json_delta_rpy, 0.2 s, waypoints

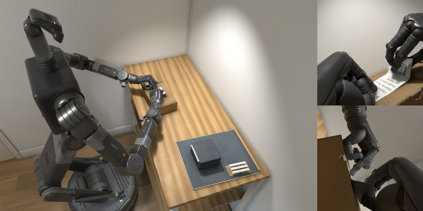R 511 -5 103, 77 41 -49, -5 81 59, 3, tips 15 38 124, 24 56 126, 6 55 125, -10 43 56, -22 42 51. L 515 69 86, 45 -60 -66, -66 28 -70, 0, tips 21 -44 80, 17 -48 124, 6 -43 74, -10 -40 66, -23 -39 59. Base. Camera 22 -883 1048, 33 61 -72, 87 -49 -1

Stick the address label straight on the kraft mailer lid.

{"right": {"rotation": {"roll": 0.0, "pitch": 0.1, "yaw": 0.0}, "grip": 0.22, "thumb": {"thumb_x": -0.6, "thumb_y": -11.1, "thumb_z": -1.0}, "index": {"index_x": 0.0, "index_y": 6.6, "index_z": 0.1}, "middle": {"middle_x": 0.0, "middle_y": 6.8, "middle_z": 0.0}, "ring": {"ring_x": 0.1, "ring_y": -2.3, "ring_z": 6.4}, "little": {"little_x": 0.8, "little_y": -3.1, "little_z": 6.5}}, "left": {"position": {"x": 0.5, "y": 0.0, "z": -3.4}, "rotation": {"roll": 0.2, "pitch": 0.0, "yaw": -0.1}, "thumb": {"thumb_x": -0.1, "thumb_y": -0.1, "thumb_z": 0.1}, "index": {"index_x": 0.0, "index_y": -1.2, "index_z": 0.1}, "middle": {"middle_x": 0.0, "middle_y": 0.1, "middle_z": 0.5}, "ring": {"ring_x": 0.0, "ring_y": 0.1, "ring_z": 0.6}, "little": {"little_x": 0.1, "little_y": -0.2, "little_z": 0.7}}, "base": {"forward": 0.1, "left": 0.2, "turn_left": 0.0}}
